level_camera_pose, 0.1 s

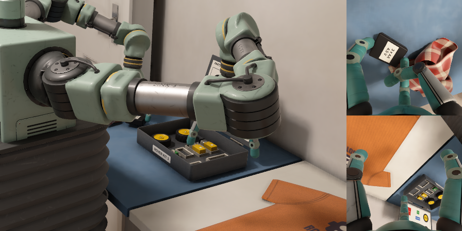R 151 513 1177, 0 100 0, -66 0 75, 142, tips 0 -82 147, 71 41 147, -71 41 147. L -106 679 1709, -7 98 -19, -71 -19 -68, 51, tips 0 -28 102, 60 -35 147, -3 -1 143. Base. Camera 1494, 2 37 93, 100 -6 0
R538628544500600500434500575142t500500500i500500500m500500500 L474670677493598481429481432051t500500500i500500500m500500500 B500500500

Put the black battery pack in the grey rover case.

L474662677493598481429481432036t500500499i491505502m506497497
